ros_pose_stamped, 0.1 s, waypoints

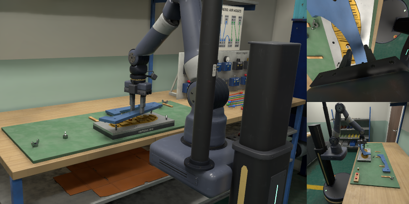R 407 41 105, 0 0 -100, -95 -30 0, 40. Base. Camera -616 796 457, 75 -62 -24, -63 -78 4
pose: {position: {x: 0.4070, y: 0.0406, z: 0.1047}, orientation: {x: 0.807, y: -0.591, z: 0.001, w: 0.001}}
gripper: {position: 0.0396}
base: {forward: 0.0000, left: 0.0000, turn_left: 0.000}

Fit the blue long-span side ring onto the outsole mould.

pose: {position: {x: 0.3882, y: 0.0173, z: 0.1067}, orientation: {x: 0.729, y: -0.684, z: 0.000, w: 0.002}}
gripper: {position: 0.0278}
